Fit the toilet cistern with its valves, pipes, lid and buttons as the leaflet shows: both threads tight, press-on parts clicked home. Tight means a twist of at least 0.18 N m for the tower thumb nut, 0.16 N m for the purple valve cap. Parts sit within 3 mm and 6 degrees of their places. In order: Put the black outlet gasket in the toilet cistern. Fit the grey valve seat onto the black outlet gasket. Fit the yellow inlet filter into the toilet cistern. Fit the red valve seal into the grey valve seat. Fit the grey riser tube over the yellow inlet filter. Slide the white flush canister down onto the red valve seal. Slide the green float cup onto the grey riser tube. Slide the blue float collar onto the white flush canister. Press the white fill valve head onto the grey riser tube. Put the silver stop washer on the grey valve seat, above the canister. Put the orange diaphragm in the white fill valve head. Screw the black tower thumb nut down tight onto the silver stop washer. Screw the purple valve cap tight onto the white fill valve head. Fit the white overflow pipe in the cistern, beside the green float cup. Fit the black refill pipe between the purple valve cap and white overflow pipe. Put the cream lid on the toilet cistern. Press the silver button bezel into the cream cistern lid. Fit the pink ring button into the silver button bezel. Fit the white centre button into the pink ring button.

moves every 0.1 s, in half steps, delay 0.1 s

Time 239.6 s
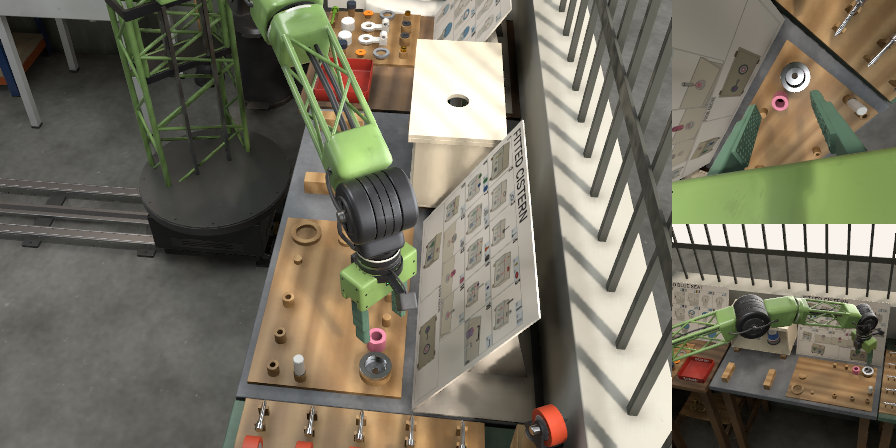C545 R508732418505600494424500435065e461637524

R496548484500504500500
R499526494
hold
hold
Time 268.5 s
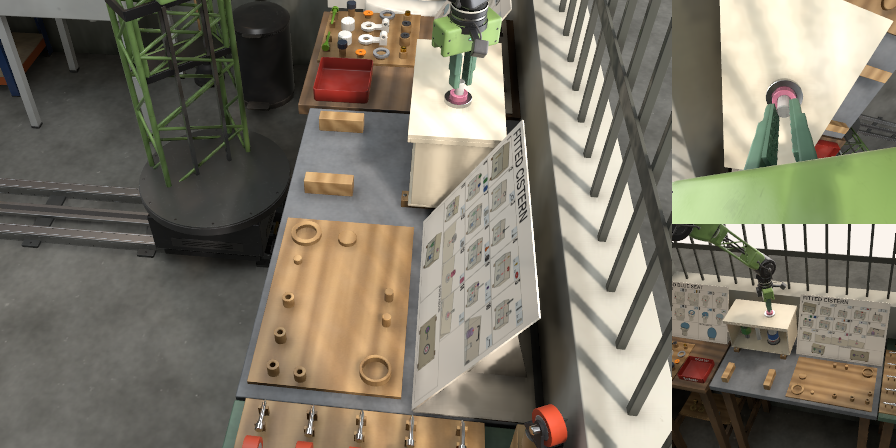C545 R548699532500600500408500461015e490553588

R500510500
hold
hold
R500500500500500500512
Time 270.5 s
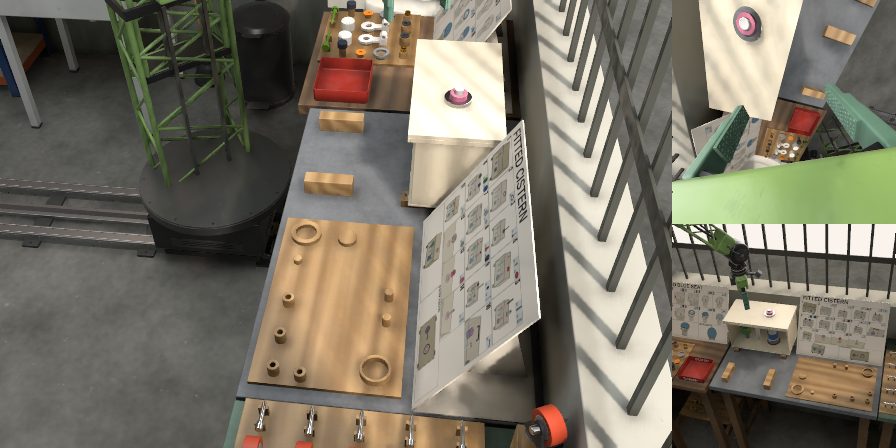C545 R527668553500600500408500461104e468524610

hold
hold
hold
hold
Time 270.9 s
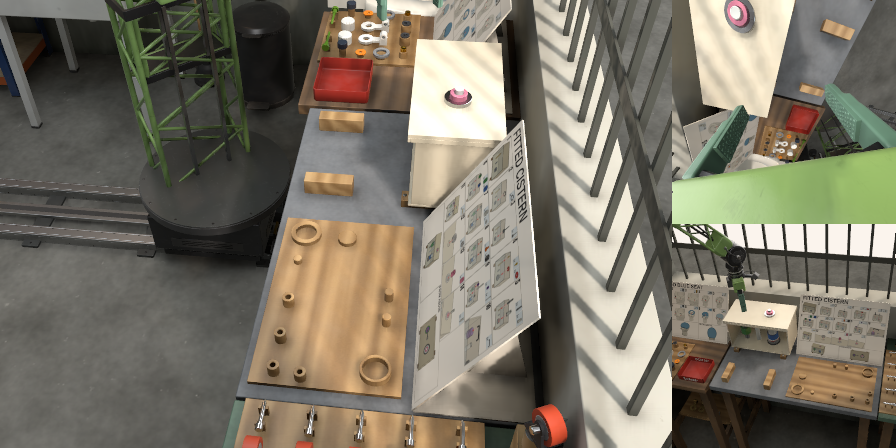C545 R525670555500600500408500461104e467523611

hold
hold
hold
hold
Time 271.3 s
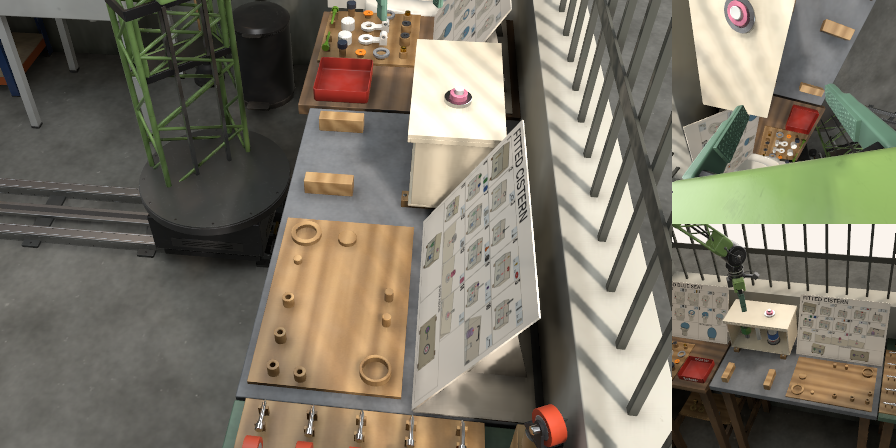C545 R525670555500600500408500461104e467524611

hold
hold
hold
hold
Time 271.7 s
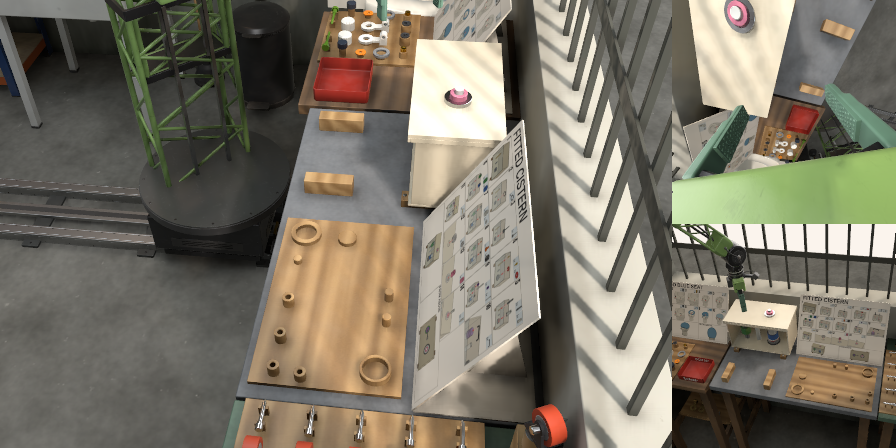C545 R525670555500600500408500461104e467524611

done
